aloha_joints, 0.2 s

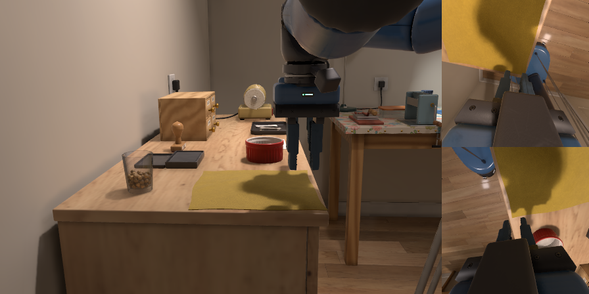R joints -5 6 90 0 -96 -130, 473 -185 75, 0 0 -100, 71 70 0, 23. L joints -44 5 92 0 -96 2, 357 -51 74, 0 1 -100, -67 -74 -1, 23. Torso joints 845. Camera -34 423 236, 77 -60 -22, -62 -78 -3
[-0.770, 0.079, 1.597, -0.008, -1.679, 0.033, 0.25, -0.079, 0.104, 1.570, -0.003, -1.677, -2.268, 0.24, 0.845]

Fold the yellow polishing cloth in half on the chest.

[-0.809, 0.083, 1.548, -0.004, -1.631, 0.056, 0.25, -0.097, 0.095, 1.531, -0.003, -1.629, -2.302, 0.24, 0.845]
